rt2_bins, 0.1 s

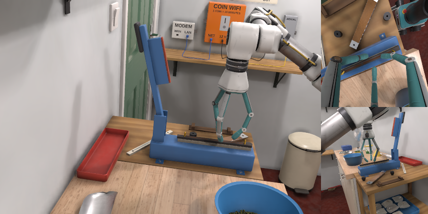R 474 155 93, 0 0 -100, -70 72 0, 41, tips 0 -27 199, 23 14 199, -23 13 199. Camera 439 1080 545, 23 -89 -39, -96 -28 8

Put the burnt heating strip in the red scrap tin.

0 131 129 124 128 128 139 195 128 128 128 128 128 128 128 128 128
